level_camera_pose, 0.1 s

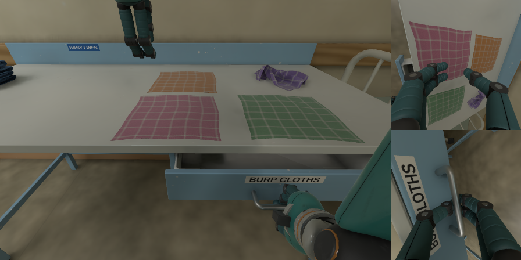R 191 354 228, 17 69 71, -14 73 -67, 0, tips 0 -2 143, 12 1 144, -12 1 144. L -98 57 399, 0 88 47, 0 -47 88, 30, tips 0 24 145, 12 -23 147, -12 -23 147. Base. Head 0 34. Camera 1058, 0 56 83, 100 0 0
R548588307517569571486573433000t500500500i500500500m500500500 L476514350500588547500453588030t500500500i500500500m500500500 B500500500 E500500

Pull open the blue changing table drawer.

R548589300517569571486572432000t500524484i500483490m500484491 L476514350500588548500452588030i500499500m500499500 E500499
